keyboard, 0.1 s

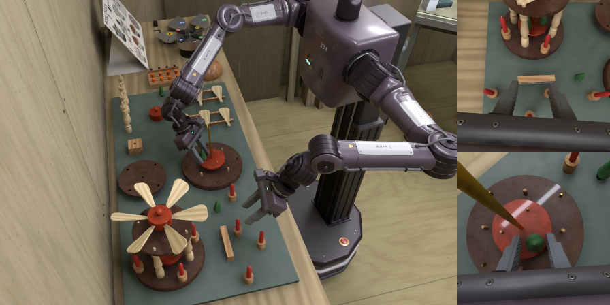R -94 1050 985, 45 87 -21, -42 0 -91, 36. L 53 931 660, -61 79 -6, -10 0 99, 44. Base. Camera 1127, 0 72 69, 100 0 0

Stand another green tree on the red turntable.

R> a4 r3 w2
